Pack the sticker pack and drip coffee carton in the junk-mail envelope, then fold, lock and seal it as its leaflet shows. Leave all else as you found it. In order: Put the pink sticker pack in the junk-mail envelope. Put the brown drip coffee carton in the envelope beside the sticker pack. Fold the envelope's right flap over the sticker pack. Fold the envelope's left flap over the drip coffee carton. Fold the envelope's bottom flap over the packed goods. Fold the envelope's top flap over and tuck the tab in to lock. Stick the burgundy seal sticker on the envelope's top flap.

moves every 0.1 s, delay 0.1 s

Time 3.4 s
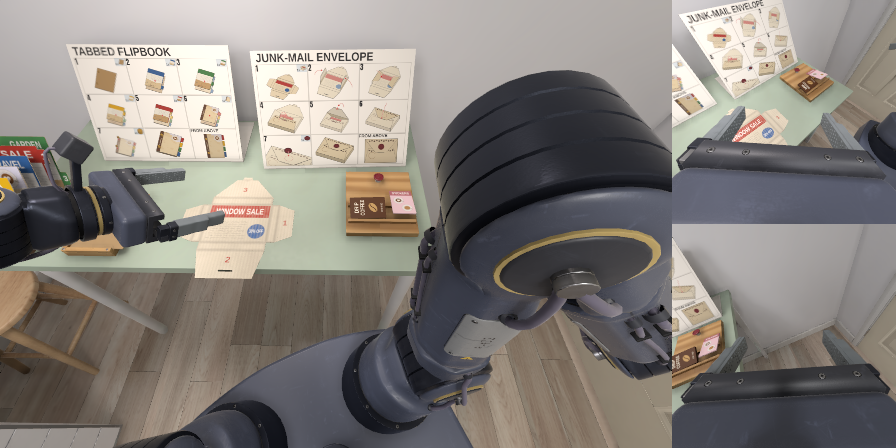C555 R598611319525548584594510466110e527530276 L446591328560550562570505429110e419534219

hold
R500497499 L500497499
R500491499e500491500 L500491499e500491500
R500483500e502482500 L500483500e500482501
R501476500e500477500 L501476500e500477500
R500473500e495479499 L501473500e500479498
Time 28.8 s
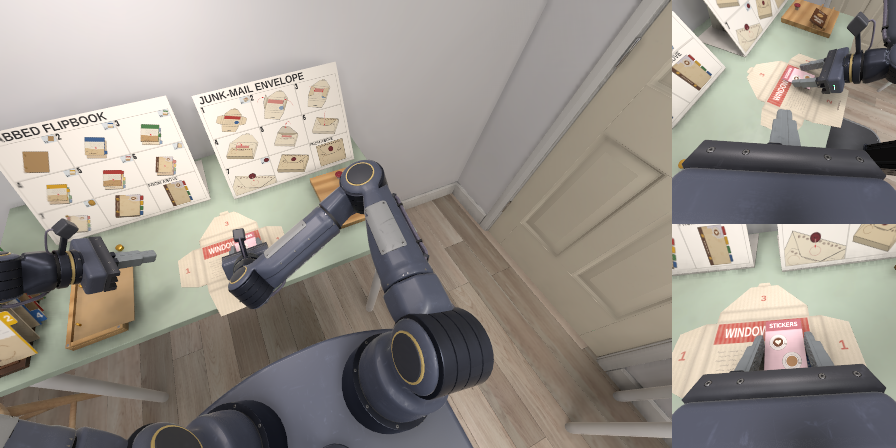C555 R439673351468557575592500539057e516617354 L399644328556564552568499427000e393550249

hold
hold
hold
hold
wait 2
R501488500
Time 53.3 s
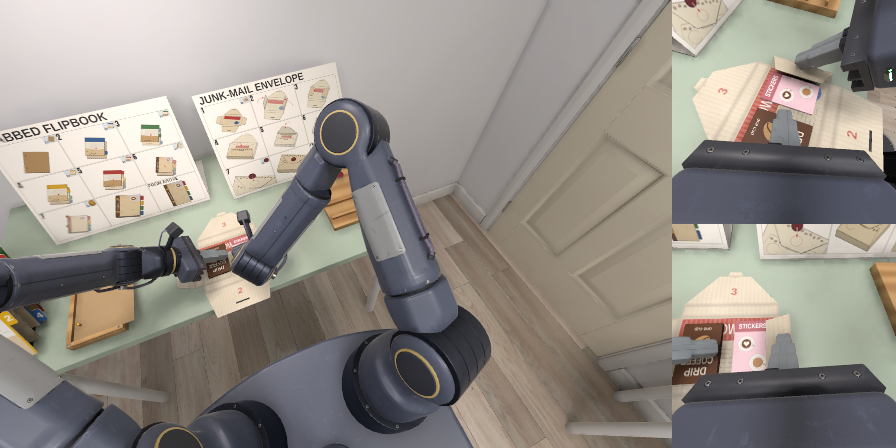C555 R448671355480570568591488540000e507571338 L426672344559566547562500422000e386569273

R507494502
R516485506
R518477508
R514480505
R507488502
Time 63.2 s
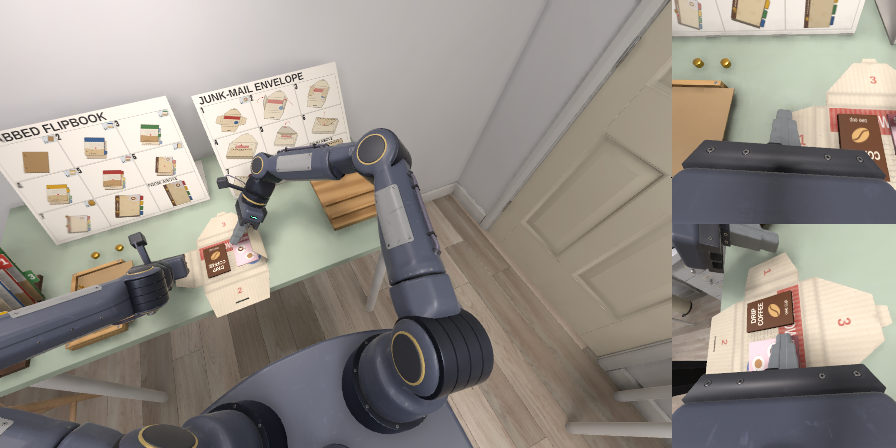C555 R429673353451571450462535586000e522597354 L390671337464571561591512540000e367588252

L505507501e497511503
L507501502
L506495502
L507492502
L509491503
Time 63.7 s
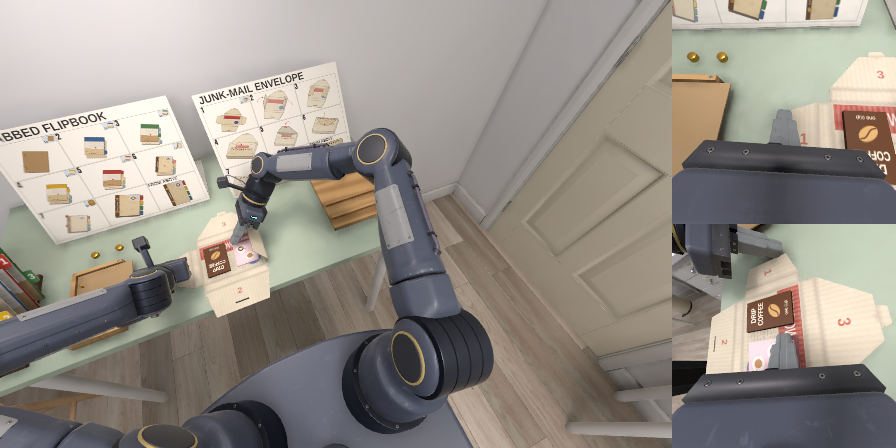C555 R430673353451571450462535586000e523597354 L391673337464570561591512540000e367591253

L509491503
L510491504
L511492504
L513491505
L514490506
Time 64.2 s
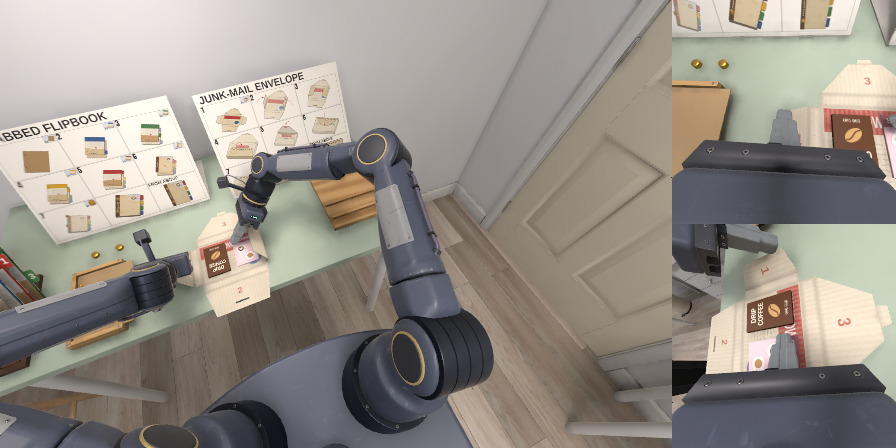C555 R430673353451572450462535586000e523597354 L393669339463570561591513540000e368588255

L516490506
L517490507
L518491507
L519494508
L518500508
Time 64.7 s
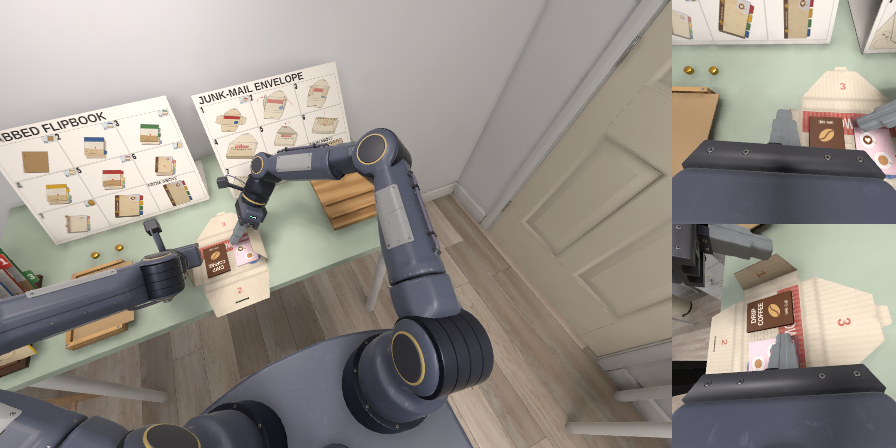C555 R429673353451571450462535586000e522597354 L400664342464571561591512539000e371585260

L517505507
L514509505
L511511503
L507511502e500515510
L504511501
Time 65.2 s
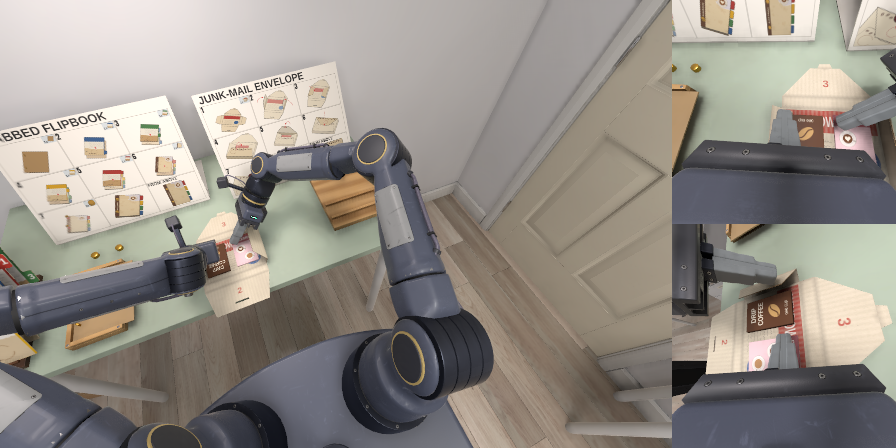C555 R429673353451571450462535586000e522597354 L409666345464571561591512539000e373589270

L500510499
L497508498
L493500496
L489493494
L480493491
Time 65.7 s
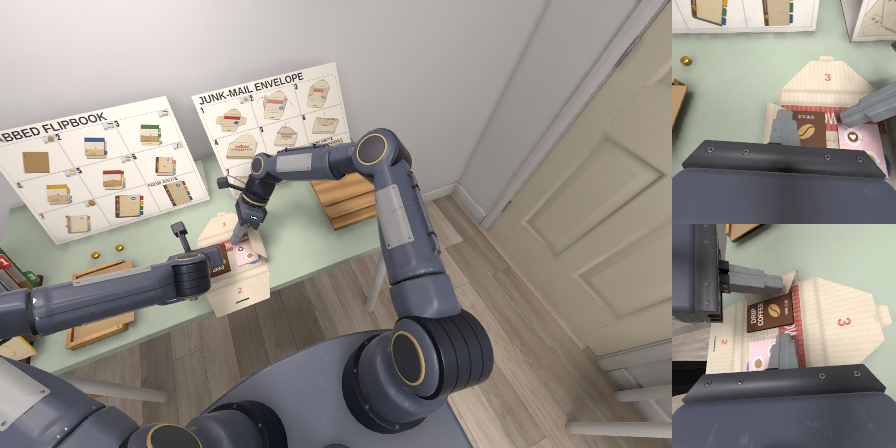C555 R429673353451571450462535586000e522597354 L409671345464570561591512539000e372593270

L474498488
L481501491
L494500496
L500499500
hold
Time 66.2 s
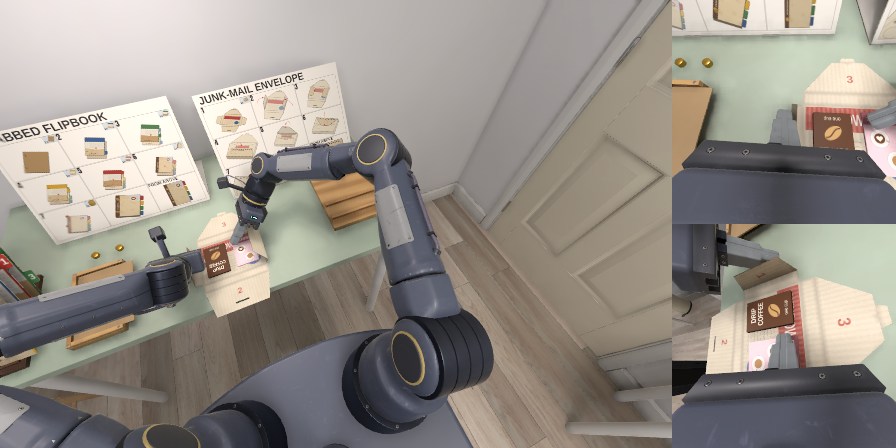C555 R430673353451571450462535586000e522597354 L400670341464571561591512539000e369589261

hold
hold
L498506500503501494500
L495512499505501489500
L497512499504501491500
L502508500
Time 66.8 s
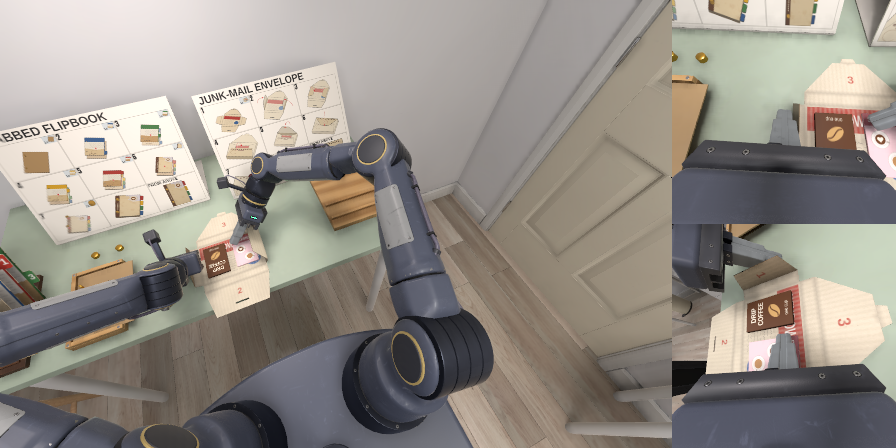C555 R429673353451571450462535586000e522597354 L399672341470571564592504539000e367592256

L504504501
L504501501
L504500501
L503498501
L503497501
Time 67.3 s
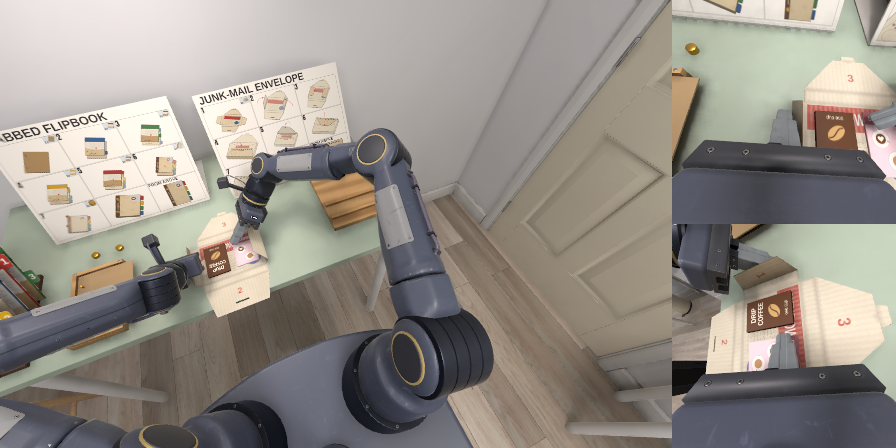C555 R430673353451571450462535586000e522597354 L399674342473571565592500538000e366595256

L502496500
L502495500499500501500
L503495501499500502500
L504494501499500502500
L505495501499500502500
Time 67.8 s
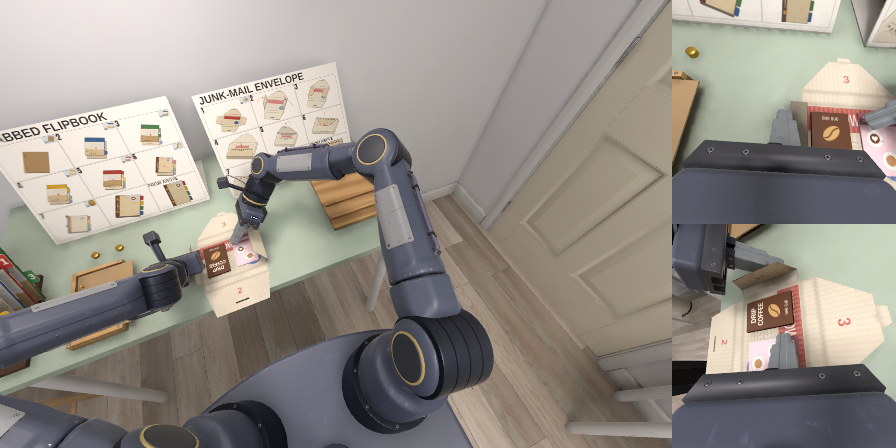C555 R430673353451571450462535586000e522597354 L401672342472571564592502538000e367593257

L506496502499500503500
L508496503499500504500
L511498504498500505500
L513500505498500505500e507505521
L513503505499500504500e506509519
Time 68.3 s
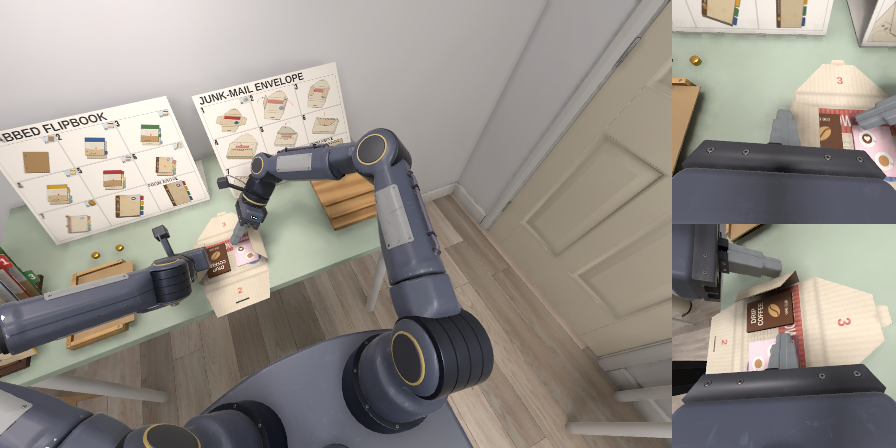C555 R430673353451571450462535586000e522597354 L403670343468571563592507539000e370591264

L510504504e504508514
L500498500e500499500
L490489495e497487486
L484481492e496479477
L485476493e498476476
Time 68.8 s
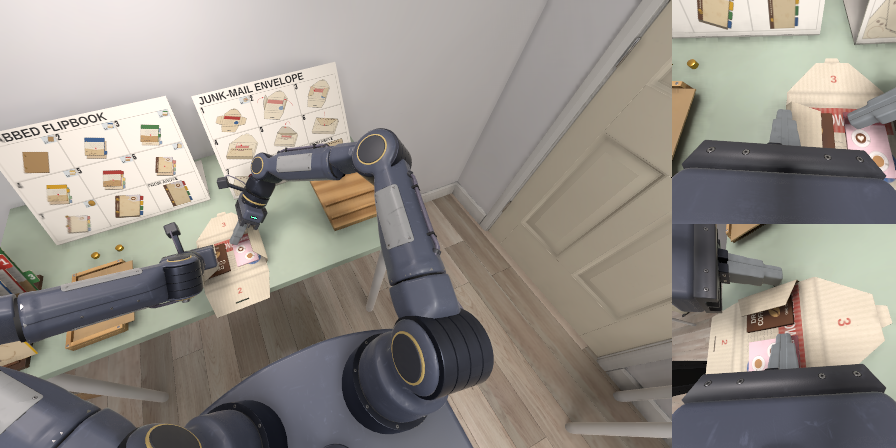C555 R429673353451571450462535586000e522597354 L405669344465570562592512538000e371591266

L490483496e500484485
Le500494495
L500499500
hold
L500499499
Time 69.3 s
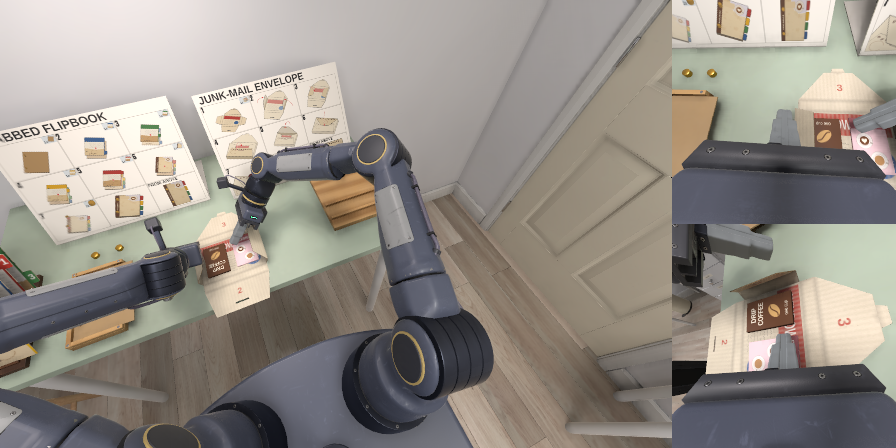C555 R429673353451571450462535586000e522597354 L401663343465570562592512538000e371584260

L502499497499503500500
L510496489499510500500
L517493482499516500500
L520491479498518501500
L521491479498519501540
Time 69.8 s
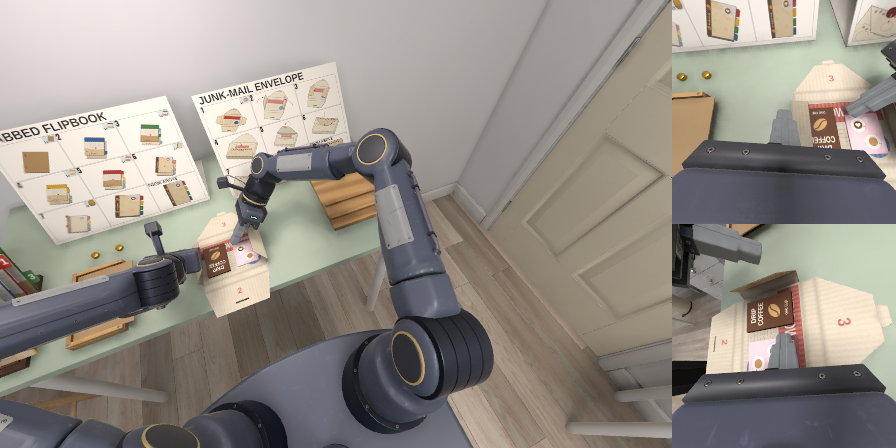C555 R429673353451571450462535586000e522597354 L404662340471571564595512529000e371581254

L521492479499519500540
L520492478499520500540e506481472
L520492478498520501540e508480474
L520494479498519501540e510481478
L521498478499519501540e510483482
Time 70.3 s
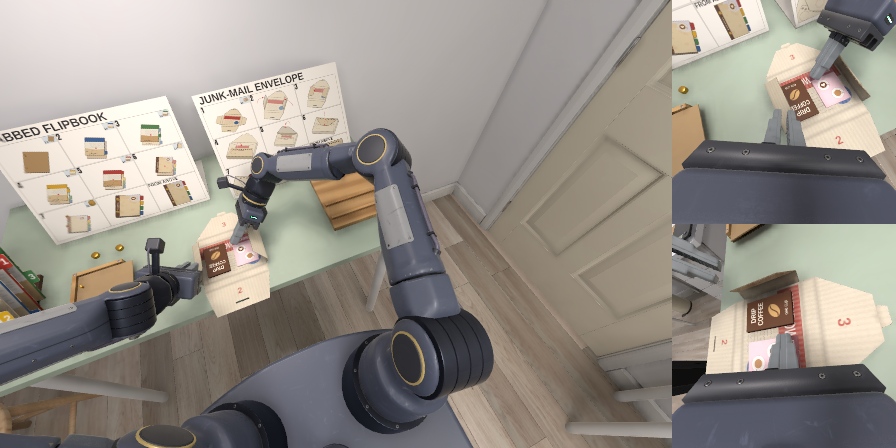C555 R429673353451571450462535586000e522597354 L415657327496573568598515490014e374570241

L521501478499519501539e508487486
L522504478499520501500e506491489
L521506479499519501500
L521507478499519502500
L521507479499519502500
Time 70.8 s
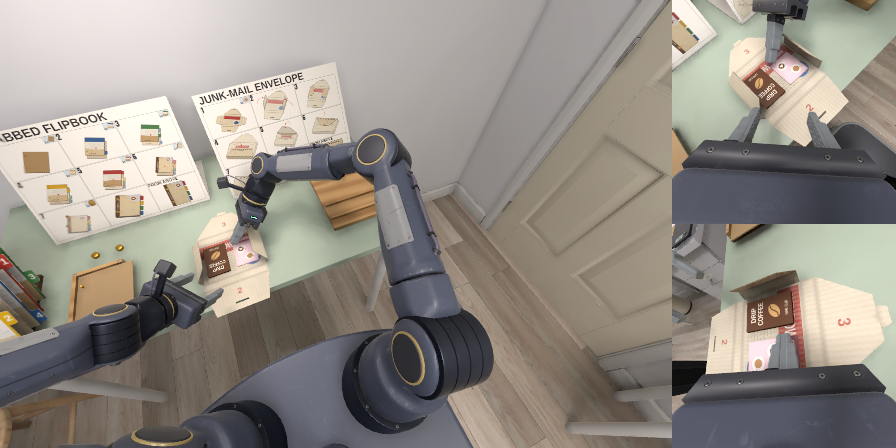C555 R429673353451571450462535586000e522597354 L427658316518574564588517456068e378563233

L522508478499520501500
L521507478500519501500
L520507478500519502500
L520508478499519502500
L521509478500520502500
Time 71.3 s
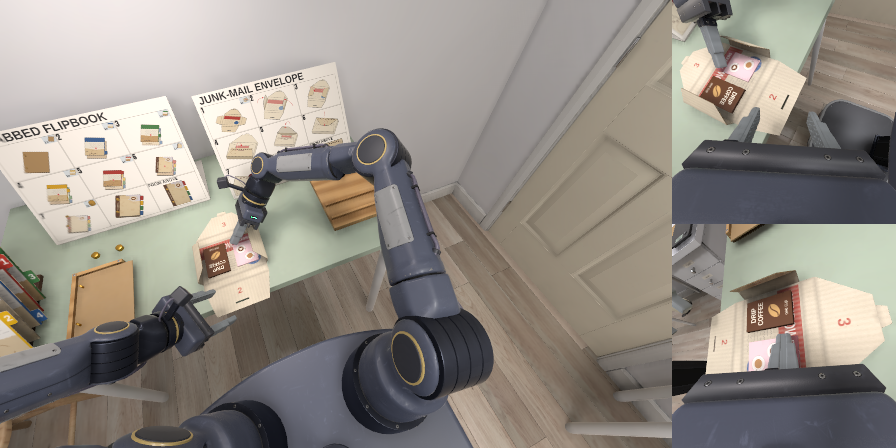C555 R429673353451571450462535586000e522597354 L438662304537576554567519428068e379561233

L518512481500518501500
L514519485500517501500
L509525490500513501500
L505526495500507501500
L502523498
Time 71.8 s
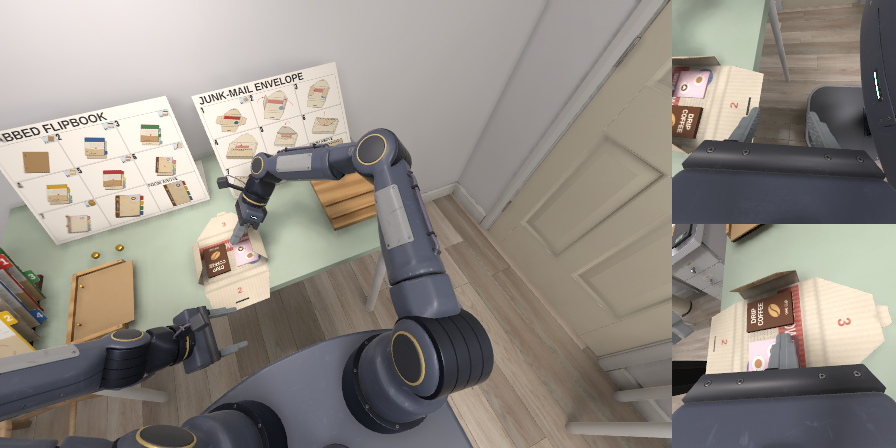C555 R429673353451571450462535586000e522597354 L446671296550577540540521411068e375567241

L500515499
L500508499
L500503499
hold
hold
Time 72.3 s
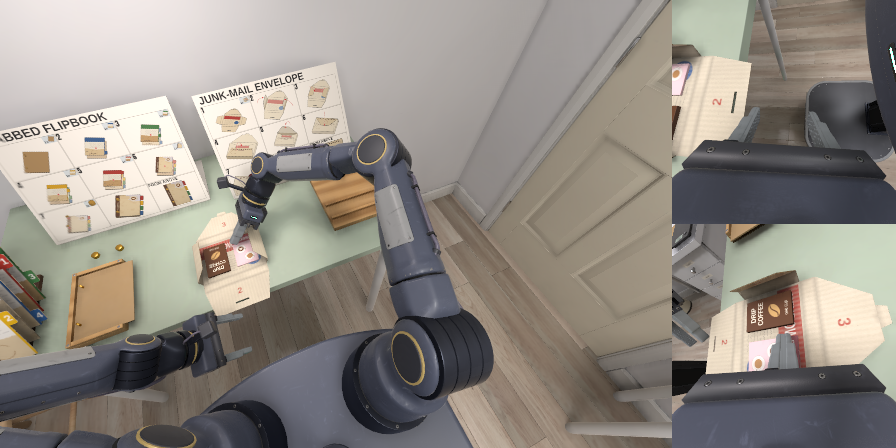C555 R429673353451571450462535586000e522597354 L446679295550577539538521410068e370577245

L498499507
L495499513
L495495510502500501500
L498490504505500503500
L498485504509500504500
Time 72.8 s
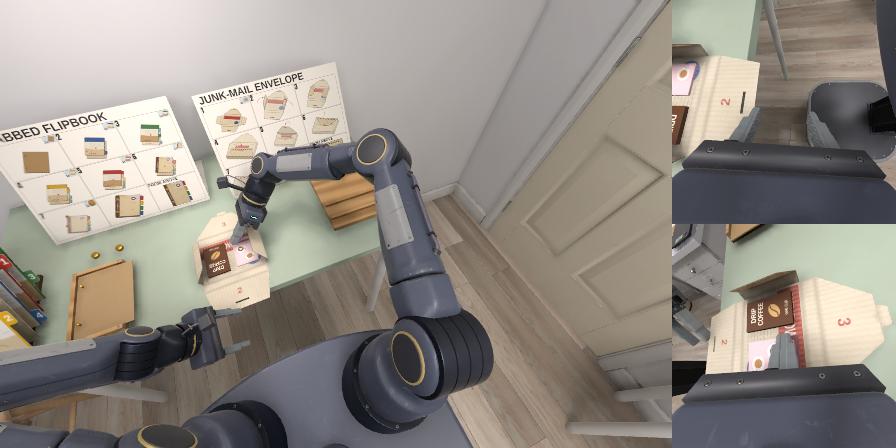C555 R429673353451571450462535586000e522597354 L445678298550577540538521410067e371575246

L497482507511500504500
L495478511512500505500
L494477516512500505500
L492476521510500504500
L490477524506500503500
